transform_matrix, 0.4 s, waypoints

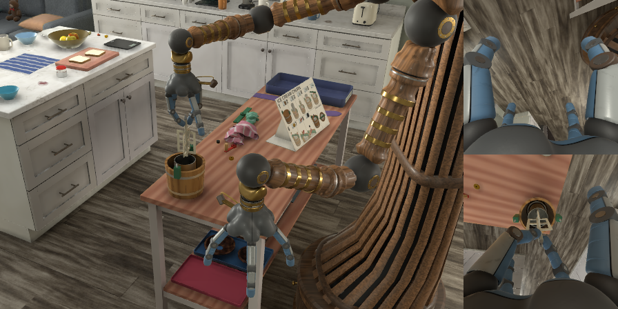R 750 -62 947, -4 8 -100, 86 51 1, 4, tips 0 -12 178, 120 0 176, 0 11 179, -116 0 177. L 542 514 820, 0 0 -100, 0 -100 0, 195, tips 0 110 179, 110 0 179, 0 -110 179, -110 0 179. Base. Camera 615 1502 1714, -2 -87 -50, -100 1 2
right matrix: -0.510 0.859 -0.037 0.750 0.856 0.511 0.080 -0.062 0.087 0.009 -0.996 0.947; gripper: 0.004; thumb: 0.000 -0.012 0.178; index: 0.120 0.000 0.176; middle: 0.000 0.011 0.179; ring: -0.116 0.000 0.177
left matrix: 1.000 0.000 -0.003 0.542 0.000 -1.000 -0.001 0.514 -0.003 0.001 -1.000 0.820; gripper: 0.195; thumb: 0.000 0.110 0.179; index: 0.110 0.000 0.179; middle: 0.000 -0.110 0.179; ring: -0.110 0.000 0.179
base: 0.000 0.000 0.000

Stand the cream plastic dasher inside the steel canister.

right matrix: -0.511 0.860 -0.020 0.756 0.856 0.511 0.077 -0.061 0.076 0.022 -0.997 0.941; gripper: 0.000; thumb: 0.000 0.002 0.170; index: 0.119 0.000 0.176; middle: 0.000 -0.010 0.165
left matrix: 1.000 0.000 -0.001 0.542 0.000 -1.000 0.000 0.513 -0.001 0.000 -1.000 0.821
